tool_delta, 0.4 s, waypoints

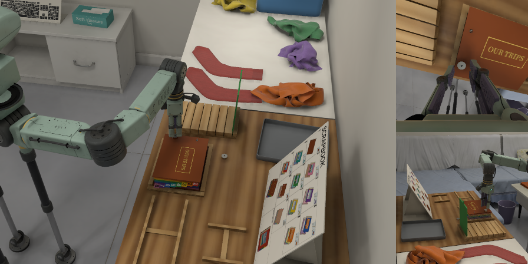R -66 1089 1206, 0 100 0, 11 0 -99, 33. Base. Camera 1191, 1 68 74, 100 -1 0

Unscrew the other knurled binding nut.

R500499523500500549500 B500500500
